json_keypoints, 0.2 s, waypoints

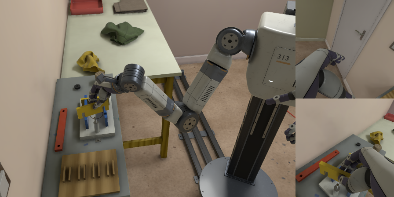R 388 -635 154, 33 -32 -89, -58 -81 8, 4, tips 17 40 123, 23 60 124, 5 58 122, -10 40 66, -21 39 60. L 434 -47 358, 36 -75 -56, -91 -42 -2, 96, tips 15 12 123, 21 -106 124, 4 -106 125, -13 -107 122, -28 -104 102. Base. Camera 999 -171 811, -71 -29 -64, -38 92 1
{"right": {"points": [348.4, -596.3, 260.7, 395.3, -625.1, 153.4, 381.0, -644.9, 155.2], "thumb": [17.2, 39.5, 122.8], "index": [22.6, 59.7, 124.1], "middle": [4.9, 58.2, 122.1], "ring": [-10.0, 40.1, 66.3], "little": [-21.5, 39.1, 60.1]}, "left": {"points": [391.1, 42.1, 425.2, 381.1, -71.6, 356.3, 486.5, -23.4, 359.1], "thumb": [15.0, 12.0, 123.1], "index": [21.1, -105.6, 124.2], "middle": [4.0, -106.2, 125.3], "ring": [-12.6, -106.9, 121.5], "little": [-28.2, -104.4, 102.2]}, "base": [0.0, 0.0, 0.000]}

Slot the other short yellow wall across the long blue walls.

{"right": {"points": [332.6, -602.3, 247.9, 371.8, -640.4, 140.7, 357.5, -654.4, 142.3], "thumb": [18.7, 57.1, 115.4], "index": [20.8, 50.5, 121.1], "middle": [4.6, 51.4, 118.9], "little": [-21.1, 38.3, 59.6]}, "left": {"points": [390.9, 42.1, 425.3, 380.9, -71.6, 356.4, 486.4, -23.4, 359.3]}, "base": [0.1, 0.1, 0.000]}
